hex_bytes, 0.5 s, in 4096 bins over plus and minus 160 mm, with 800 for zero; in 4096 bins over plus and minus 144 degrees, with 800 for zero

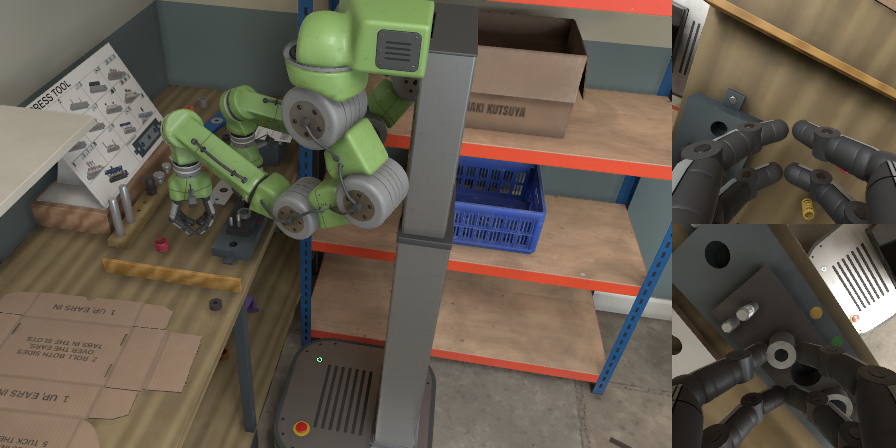R -204 915 1296, 0 100 0, 69 0 -72, 17, tips 18 -18 147, 18 15 146, -18 6 146, -18 -6 146. L -297 875 1101, 0 100 0, -97 0 -24, 2, tips 18 13 144, 18 -5 144, -18 -8 144, -18 8 144. Base. Camera 985, 2 62 79, 100 -3 0

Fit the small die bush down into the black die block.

800800800800800800CCE80078A81580086781D800800800800800800800800800800800800FFF80085E82780078684F80078683F80087C840800800800
